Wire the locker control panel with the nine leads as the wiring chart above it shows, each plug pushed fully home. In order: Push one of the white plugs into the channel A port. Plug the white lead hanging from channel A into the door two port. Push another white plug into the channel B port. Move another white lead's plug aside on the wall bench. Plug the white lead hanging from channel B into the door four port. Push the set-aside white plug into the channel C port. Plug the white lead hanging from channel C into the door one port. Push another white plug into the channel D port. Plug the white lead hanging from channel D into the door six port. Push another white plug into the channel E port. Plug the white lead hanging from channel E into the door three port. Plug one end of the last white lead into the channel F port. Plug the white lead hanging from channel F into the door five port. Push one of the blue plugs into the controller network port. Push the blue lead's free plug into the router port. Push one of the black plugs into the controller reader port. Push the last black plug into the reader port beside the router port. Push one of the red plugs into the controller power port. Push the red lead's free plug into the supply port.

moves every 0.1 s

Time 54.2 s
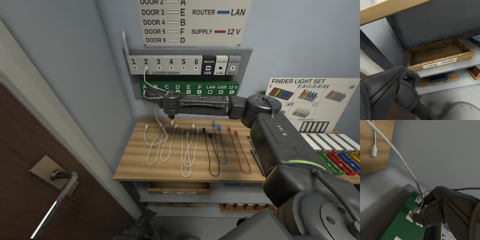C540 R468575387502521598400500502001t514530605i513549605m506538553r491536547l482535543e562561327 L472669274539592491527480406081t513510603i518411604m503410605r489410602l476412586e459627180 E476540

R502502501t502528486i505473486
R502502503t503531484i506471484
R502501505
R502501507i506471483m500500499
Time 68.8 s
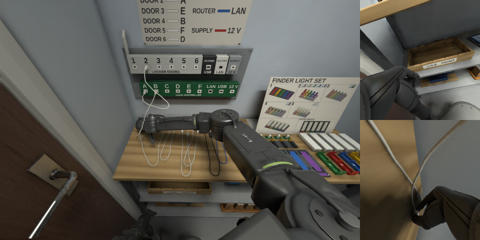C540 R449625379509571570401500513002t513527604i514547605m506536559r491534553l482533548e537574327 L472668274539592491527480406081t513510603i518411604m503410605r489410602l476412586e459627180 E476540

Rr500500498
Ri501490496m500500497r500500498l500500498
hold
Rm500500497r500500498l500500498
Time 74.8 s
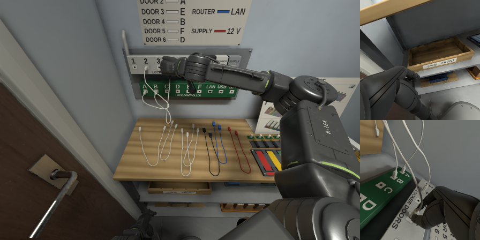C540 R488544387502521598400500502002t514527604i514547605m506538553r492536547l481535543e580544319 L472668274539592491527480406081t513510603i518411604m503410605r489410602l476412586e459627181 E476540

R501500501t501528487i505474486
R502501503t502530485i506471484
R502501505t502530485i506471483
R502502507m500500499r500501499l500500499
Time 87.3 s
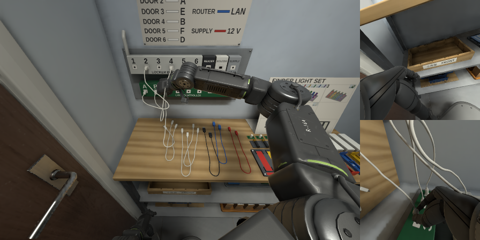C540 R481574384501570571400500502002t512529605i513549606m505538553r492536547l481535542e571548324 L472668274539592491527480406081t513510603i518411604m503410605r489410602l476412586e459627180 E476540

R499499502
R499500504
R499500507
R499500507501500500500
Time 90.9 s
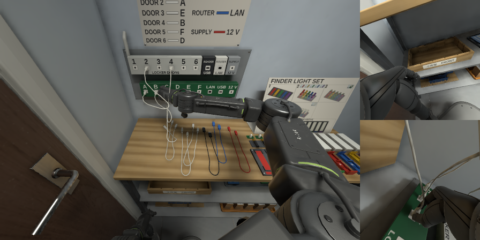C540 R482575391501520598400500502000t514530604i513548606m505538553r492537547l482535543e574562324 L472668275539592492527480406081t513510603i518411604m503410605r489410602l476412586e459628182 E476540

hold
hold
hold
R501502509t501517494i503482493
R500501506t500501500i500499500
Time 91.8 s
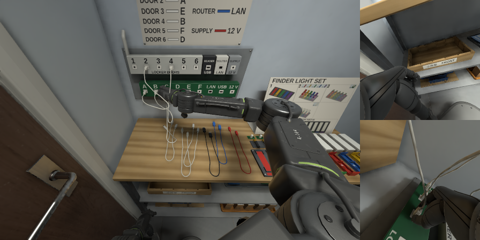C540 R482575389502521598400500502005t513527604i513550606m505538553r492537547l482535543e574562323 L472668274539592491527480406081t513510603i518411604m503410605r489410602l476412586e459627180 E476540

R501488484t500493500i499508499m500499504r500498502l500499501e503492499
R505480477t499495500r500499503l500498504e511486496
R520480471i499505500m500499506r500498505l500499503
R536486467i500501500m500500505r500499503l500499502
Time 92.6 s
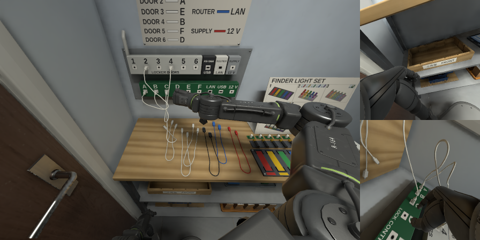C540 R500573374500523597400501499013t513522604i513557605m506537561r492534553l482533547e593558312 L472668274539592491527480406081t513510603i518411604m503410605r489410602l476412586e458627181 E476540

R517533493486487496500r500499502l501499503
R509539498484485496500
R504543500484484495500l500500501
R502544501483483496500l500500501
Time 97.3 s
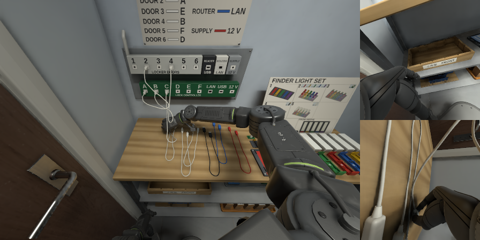C540 R478625377461571558417500444002t513527604i513547606m506536557r492533551l482533546e569568324 L472668274539592491527480406081t513510603i518411604m503410605r489410602l476412586e459627180 E476540

hold
Rm500500498r500500498l500501498
hold
Rt501510497m500501498r499501498e501510498
Re502518496
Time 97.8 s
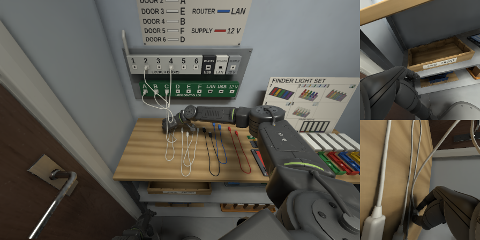C540 R478625377461571558417500444002t513527604i514547606m506537554r492534549l482534544e569569324 L472668274539592491527480406081t513510603i518411604m503410605r489410602l476412586e459627180 E476540

Re503524494
R500498499e503524493
R502488498r500501499l500501499e505513495
R504475495e509498497
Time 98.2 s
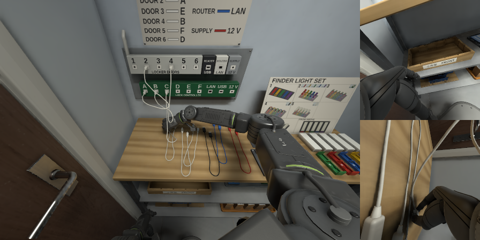C540 R478624377461571558417500444003t513527604i514547606m506538553r491534548l482534544e570576322 L472668274539592491527480406081t513510603i518411604m503410605r489410602l476412586e459627180 E476540

R509471495501506500500
R515475496501513500500
R522484498500519500500
R527488499500522500500
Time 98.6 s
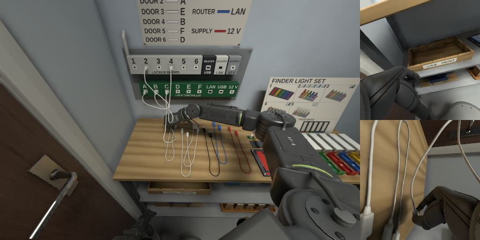C540 R483617376468571563412501453003t512527604i514547606m506538553r492535547l482535543e577571321 L472668274539592491527480406081t513510603i518411604m503410605r489410602l476412586e459627180 E476540

R529490500500523501500
R530490500500524501500
R529488500500524501500
R528485501500524500500
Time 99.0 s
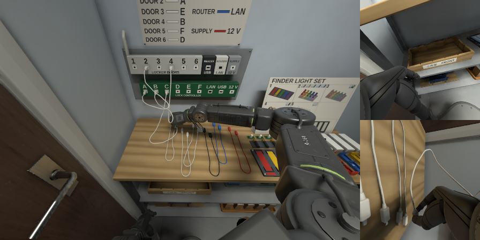C540 R493614377484571569403500478003t512527604i514547606m506538553r492535547l482535543e584566317 L472668274539592491527480406081t513510603i518411604m503410605r489410602l476412586e459627180 E476540

R526476501500522500500
R524465501500519500500
R517452499500514500500e511483494
R510441498
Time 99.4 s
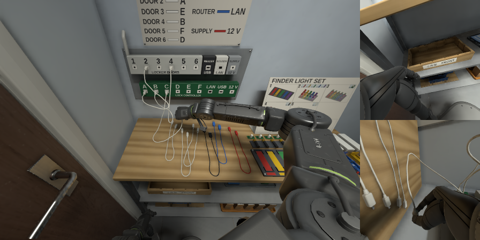C540 R501604377500571571400500500003t512527604i514547606m506538553r492535547l482535543e590564314 L472668274539592491527480406081t513510603i518411604m503410605r489410602l476412586e459627180 E476540

R503434497t502510497r500501500
R500431497
R499431497500500500500
R499430497
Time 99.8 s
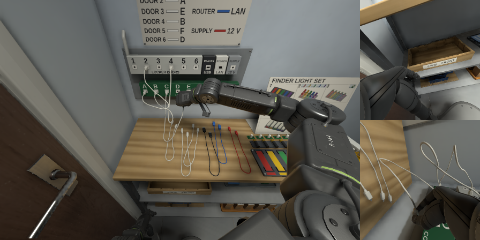C540 R502583377502571570400500503003t513527604i514547606m506538553r492536547l482535543e590556314 L472668274539592491527480406081t513510603i518411604m503410605r489410602l476412586e459627180 E476540

R500430497
R500430496e492477504
R499430496e490473504
R498430496
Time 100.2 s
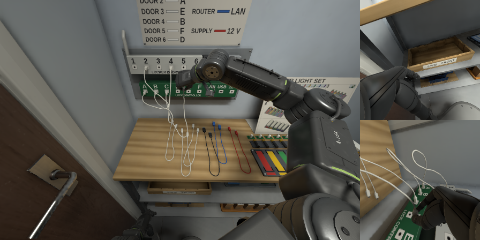C540 R502561376502571570400500502003t513527604i514547606m506538553r492536547l482535543e588549315 L472668274539592491527480406081t513510603i518411604m503410605r489410602l476412586e459627180 E476540

R493432497
R485435497
R469450497
R452468498
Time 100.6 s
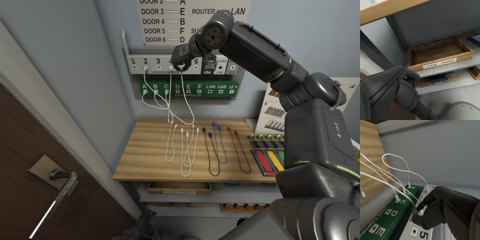C540 R498540376502571570400500502003t513527604i514547606m506538553r492536547l482535543e580540318 L472668274539592491527480406081t513510603i518411604m503410605r489410602l476412586e459627180 E476540

R439485499
R433495499e447485515
R431499499e445487512
R430501499e443488509
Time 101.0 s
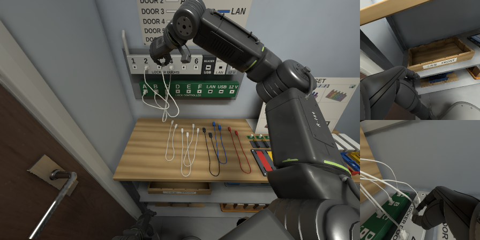C540 R479537376502571570400501502003t513527604i514547606m506538553r492536547l482535543e563535323 L472668274539592491527480406081t513510603i518411604m503410605r489410602l476412586e459627180 E476540

R430502499
R430503499
R436508505
R444514512
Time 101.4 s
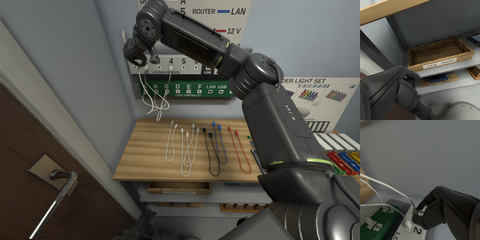C540 R457538377502572570400501503003t513527604i514547606m506538553r492536547l482535543e543532325 L472668274539592491527480406081t513510603i518411604m503410605r489410602l476412586e459627180 E476540

R461517518
R477518520
R491514516
R497509510
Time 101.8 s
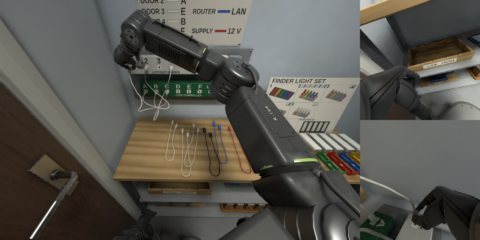C540 R447543383502571570400501503003t513527604i514547606m506538553r492536547l482535543e533535325 L473668274539592491527480406081t513510603i518411604m503410605r489410602l476412586e459627180 E476540

R500505505
hold
hold
hold
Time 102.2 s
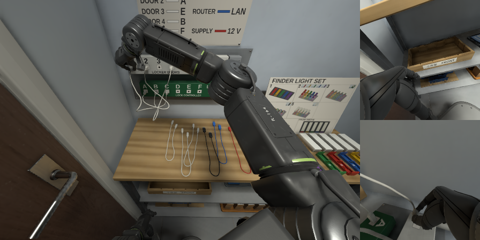C540 R446544384502571570400500502003t513527604i514547606m506538553r492536547l482535543e532536325 L472668274539592491527480406081t513510603i518411604m503410605r489410602l476412586e459627180 E476540

hold
R501499501
R502499504
R502499506
R502499507502500500500
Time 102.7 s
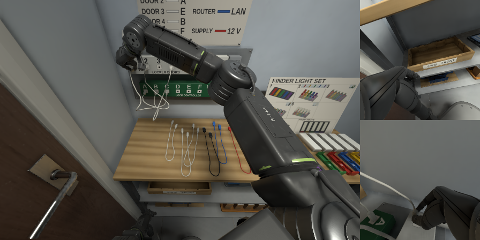C540 R447544386502571570400500502003t513527604i514547606m506538553r492536547l482535543e532536325 L472668274539592491527480406081t513510603i518411604m503410605r489410602l476412586e459627180 E476540

R501499505509500500500
R500500502516500500500
R501501500522500500500e517502503
R501503500525500500500
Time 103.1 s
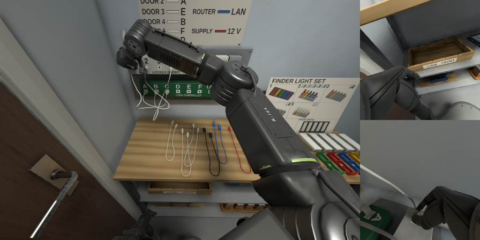C540 R447544387502561579400500503003t514527604i514547606m506538553r492536547l482535543e534537326 L473668274539592491527480406081t513510603i518411604m503410605r489410602l476412586e459627181 E476540

R501503500526500500500
R501504499526499500500
R501504499526499499500
R501503499524499499500
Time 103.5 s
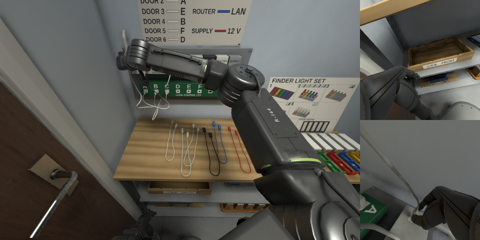C540 R447544388502536593400500502003t514527604i514547605m506538553r492536547l482535543e539539327 L472668274539592491527480406081t513510603i518411604m503410605r489410602l476412586e459627181 E476540

R501502500518500500500
hold
hold
hold
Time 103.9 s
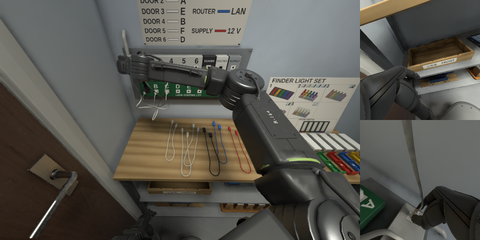C540 R447544387502521598400500502003t514527604i514547606m506538553r492536547l482535543e541542328 L472668274539592491527480406081t513510603i518411604m503410605r489410602l476412586e459627181 E476540

hold
hold
R501501501t501518493i503483492m500500501
R501501502t502528487i505474485
R501502504t503531485i506471483
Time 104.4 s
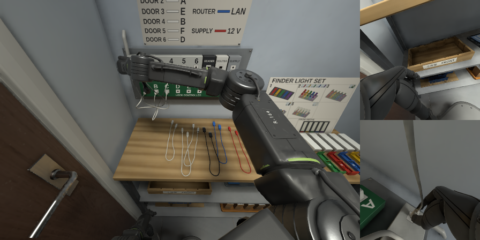C540 R447545388502521598400500502002t514528604i514546605m506538554r492536547l482535543e541542328 L472668274539592491527480406081t513510603i518411604m503410605r489410602l476412586e459627181 E476540

R502502506m500500499
R503502508
R503503511
R504503513
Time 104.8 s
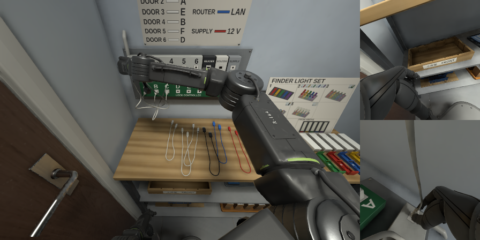C540 R447545389502521598400500502001t514528604i514546605m506538553r492536547l482535543e541543329 L472668274539592492527480406081t513510603i518411604m503410605r489410602l476412586e459627181 E476540

R504504515
R505504516
R504505515
R504504514
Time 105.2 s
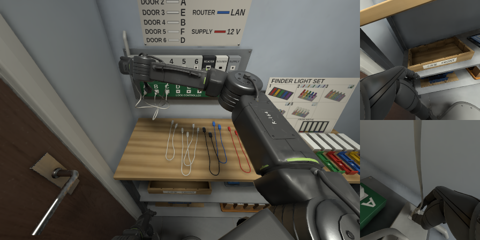C540 R447545391501520598400500501001t514529603i514547605m506538553r492536547l482535543e541543329 L472668275539592492527480406081t513510603i518411604m503410605r489410602l476412586e459628182 E476540

R503504514
hold
hold
R503505514
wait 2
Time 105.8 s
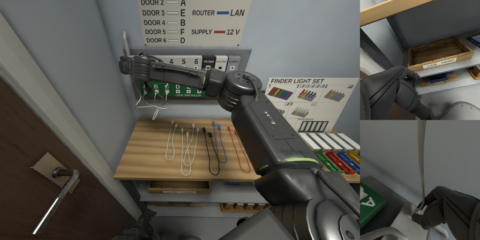C540 R447545392501520598400500501001t514529603i514546605m506538553r492536547l482535543e540543330 L472668275539592492527480406081t513510603i518411604m503410605r489410602l476412586e459628182 E476540

hold
R503504510t501515495i503484493
R502503507t501500500i500499500
R501501503t500499500i500501500
R500500500t500499500i500501500
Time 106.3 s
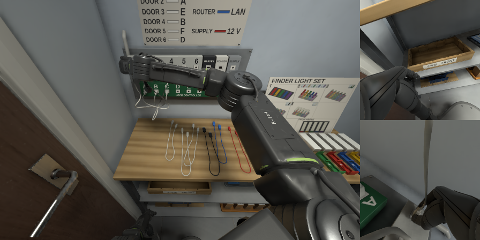C540 R447545391502521598400500502004t514527604i513549606m506538553r492536547l482535543e540543328 L472668274539592491527480406081t513510603i518411604m503410605r489410602l476412586e459627181 E476540

R499498495t500498499i500501499
R500495490t500497500i500502500
R502487483t500493500i500508499m500499504r500500501l500500501
R507479477499500500500t499495501i499508500r500498505l500498505
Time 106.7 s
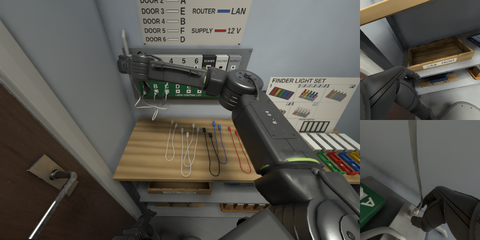C540 R447543388502521598400500502010t514522604i513553605m506537555r492536548l482535544e540542328 L473668274539592491527480406081t513510603i518411604m503410605r489410602l476412586e459627180 E476540

R523478476494500500500t499498501i499505500m500499507r500499504e525481496
R541483479488500500500l500499502
R557489482483500500500m499500504r500500502l501500501
R566493485481500500500l501500501
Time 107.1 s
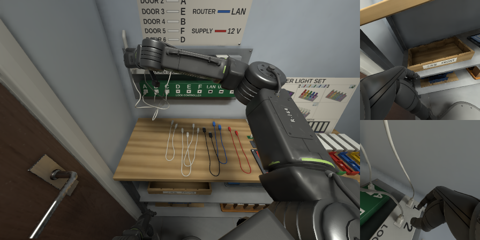C540 R460539381502533595400500502012t513522605i512557605m505536560r492535552l482533547e551537326 L472668274539592491527480406081t513510603i518411604m503410605r489410602l476412586e459627180 E476540

R569495486480500500500m500500502l501500503
R569495486479500500500r500500502l500500501
R569495486479500500500l500500501
R569495486479500500500r500500502l500500501
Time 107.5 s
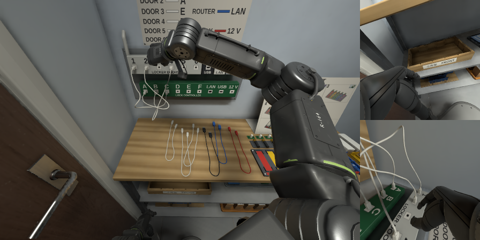C540 R482538377502552585400500502012t513522605i512557605m506536562r492534554l482533549e569537322 L472668274539592491527480406081t513510603i518411604m503410605r489410602l476412586e459627180 E476540

R569500487478500500500
R566507489479500500500e544507479
R552526493484501500500r500499501
R535545498490503500500
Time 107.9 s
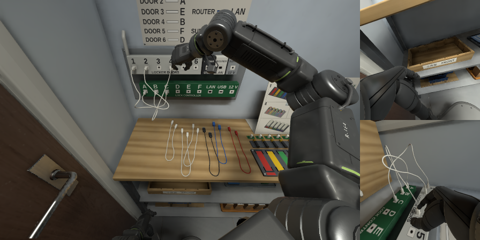C540 R501543373501568573400499502012t513522605i512557605m506536562r492534555l482533550e584539315 L472668274539592491527480406081t513510603i518411604m503410605r489410602l476412586e458627181 E476540

R519560503495504499500
R509566506498504499500
R504569506499504499500
R502569506499504500500
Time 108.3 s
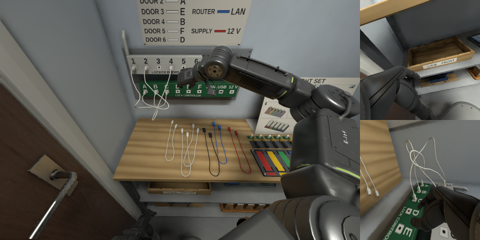C540 R505564376505570571400500507012t513522605i512557605m506536562r492533556l482533550e590547313 L472668274539592491527480406081t513510603i518411604m503410605r489410602l476412586e459627180 E476540

R502570506e504520499
R501569506500503500500e504520499
R501570506500503500500e500519501
R501570506500504500500
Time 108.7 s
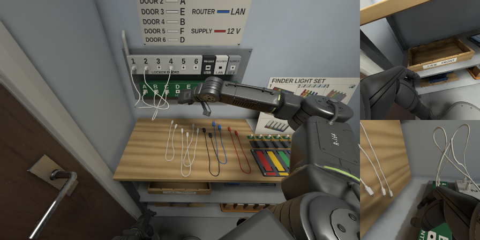C540 R506587378508571570401500511012t513522605i512557605m506536562r492533556l482533550e591554313 L472668274539592491527480406081t513510603i518411604m503410605r489410602l476412586e459627180 E476540

R501570506500504500500
R499569507
R491565509501503500500
R480559512
